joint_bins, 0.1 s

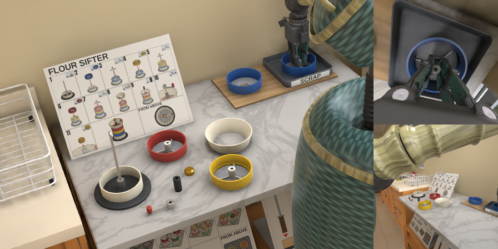R joints 151 63 -10 82 -57 -56 21, 607 -833 52, 0 -1 -100, -55 -84 1, 17. Torso joints 628. Camera -258 927 1208, 51 -63 -58, -82 -56 -11

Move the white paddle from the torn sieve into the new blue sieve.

132 127 126 129 129 126 128 30 128
